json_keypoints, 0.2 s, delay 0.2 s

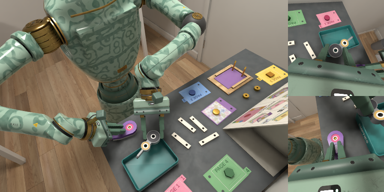R 468 -212 39, 13 68 -73, 98 -19 -1, 11. L 584 -149 78, 52 -46 -72, -62 -78 5, 44. Camera 806 -283 596, -55 32 -77, 63 76 -13
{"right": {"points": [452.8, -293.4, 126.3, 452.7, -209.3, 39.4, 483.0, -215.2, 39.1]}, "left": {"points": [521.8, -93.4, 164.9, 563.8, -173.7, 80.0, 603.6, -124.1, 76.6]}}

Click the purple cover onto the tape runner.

{"right": {"points": [452.4, -293.4, 130.3, 457.8, -210.2, 43.4, 477.4, -214.1, 43.2]}, "left": {"points": [521.7, -93.3, 165.1, 566.7, -169.7, 80.0, 600.3, -127.9, 77.2]}}
